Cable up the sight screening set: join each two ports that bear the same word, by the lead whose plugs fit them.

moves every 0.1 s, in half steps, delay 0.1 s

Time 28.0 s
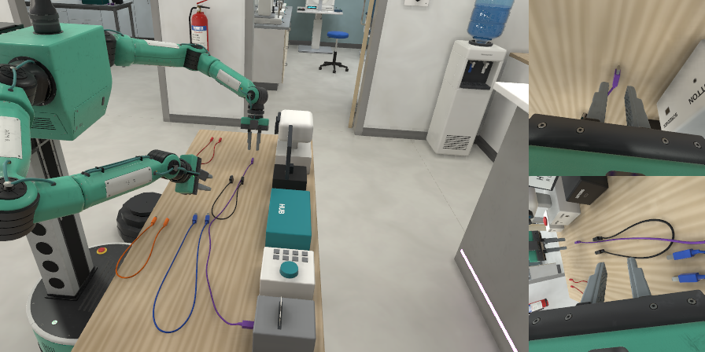C531 R461656496545564561494571430029e382603388 L493674590496594466600500490023e423599664

hold
hold
R499500498
hold
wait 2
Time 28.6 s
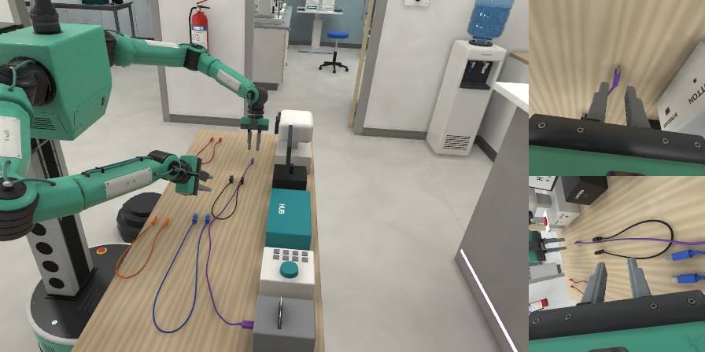C531 R461656496545564562494571430029e382603388 L493674590496594466600500490023e423599664

L497520499
L497540497
L496546495500502500500
L498536494
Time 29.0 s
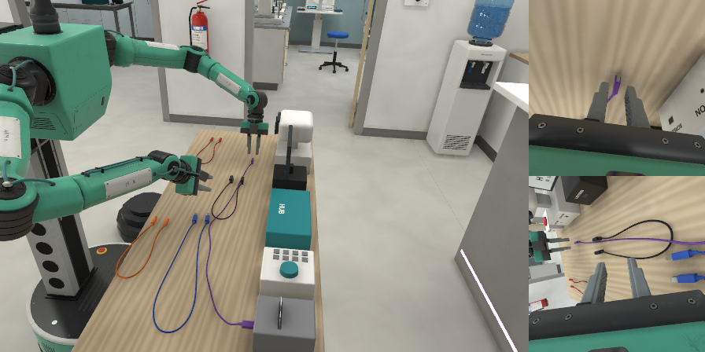C531 R461656496545564561494571430029e382603388 L493680590496594466599500489023e423602663

L497528497
L497516497
L497506499
hold
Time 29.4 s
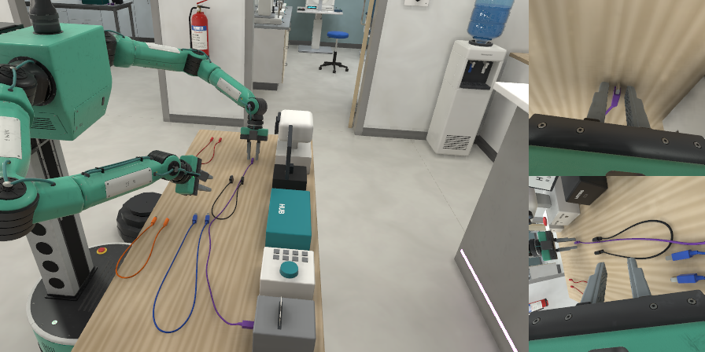C531 R461656496545564562494571430029e382603388 L492685589496594466599500489023e424604661

hold
R498498501500500500503 L498498501500500500477
hold
hold
hold
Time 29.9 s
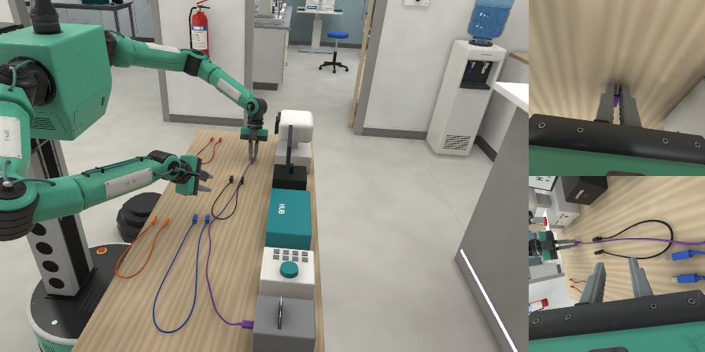C531 R461656496545565562494571430032e382603388 L492685589496594466599500489008e424604661

R498500501 L497494499
R499502503 L496474495498506496500
R500502504 L493450490499514492500
R500502504 L490434472498526486500
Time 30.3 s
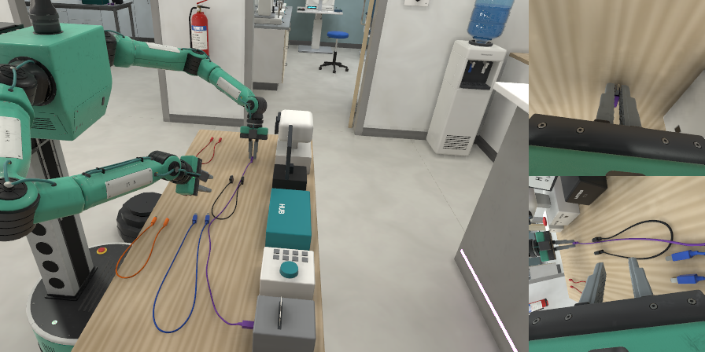C531 R462657496545564562494571430032e383603388 L492680588497594465599497485008e423602663

L488430446496538482500e511472495
R501500502 L484442424493546479500
R502502504 L483456405490552476500
L478476394485554476500
